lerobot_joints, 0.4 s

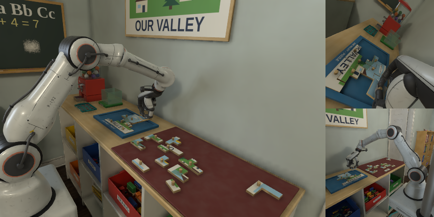R joints -4 31 80 19 79 -118, 667 188 59, 1 2 -100, 11 99 2, 0, tips 24 50 154, 26 78 157, 9 63 90, -14 61 80, -31 59 73. Torso joints 355. Base. Camera 50 -639 479, 63 70 -33, 75 -65 5
{"j1.pos": -4.5, "j2.pos": 30.9, "j3.pos": 80.1, "j4.pos": 18.9, "j5.pos": 79.0, "j6.pos": -117.8, "grip.pos": 0, "thumb_x.pos": 24.2, "thumb_y.pos": 50.0, "thumb_z.pos": 154.5, "index_x.pos": 26.2, "index_y.pos": 77.6, "index_z.pos": 156.8, "middle_x.pos": 9.2, "middle_y.pos": 63.5, "middle_z.pos": 89.6, "ring_x.pos": -14.1, "ring_y.pos": 60.5, "ring_z.pos": 80.1, "little_x.pos": -31.2, "little_y.pos": 59.3, "little_z.pos": 72.7, "t1.pos": 355.1, "forward.pos": 0.0, "left.pos": 0.0, "turn_left.pos": 0.0}

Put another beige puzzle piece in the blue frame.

{"j1.pos": -6.1, "j2.pos": 40.1, "j3.pos": 68.0, "j4.pos": 13.1, "j5.pos": 91.7, "j6.pos": -129.1, "grip.pos": 0, "thumb_x.pos": 25.2, "thumb_y.pos": 55.7, "thumb_z.pos": 152.4, "index_x.pos": 27.2, "index_y.pos": 72.0, "index_z.pos": 153.9, "middle_x.pos": 9.1, "middle_y.pos": 63.7, "middle_z.pos": 90.1, "ring_x.pos": -14.2, "ring_y.pos": 60.8, "ring_z.pos": 79.7, "little_x.pos": -30.9, "little_y.pos": 59.0, "little_z.pos": 73.5, "t1.pos": 355.1, "forward.pos": -0.1, "left.pos": 0.0, "turn_left.pos": 0.0}
